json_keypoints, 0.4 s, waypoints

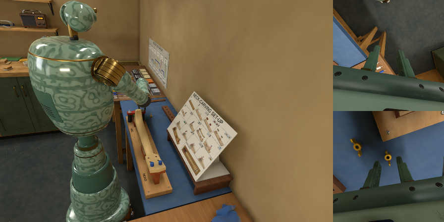R 463 -40 919, -1 -1 -100, -75 66 0, 35. L 299 307 1077, 0 0 -100, -21 98 0, 37. Base. Camera -469 -875 1656, 72 47 -51, 58 -81 8
{"right": {"points": [464.1, -38.7, 1038.6, 483.4, -57.8, 918.5, 442.1, -21.6, 918.7]}, "left": {"points": [299.4, 306.9, 1196.6, 292.9, 335.5, 1076.7, 305.1, 279.3, 1076.4]}, "base": [0.0, 0.0, 0.000]}

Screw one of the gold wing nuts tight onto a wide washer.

{"right": {"points": [465.5, -39.3, 993.5, 486.5, -57.3, 873.5, 444.6, -21.7, 873.5]}, "left": {"points": [298.9, 306.8, 1196.7, 292.3, 335.3, 1076.8, 304.6, 279.2, 1076.6]}, "base": [0.0, 0.1, 0.000]}
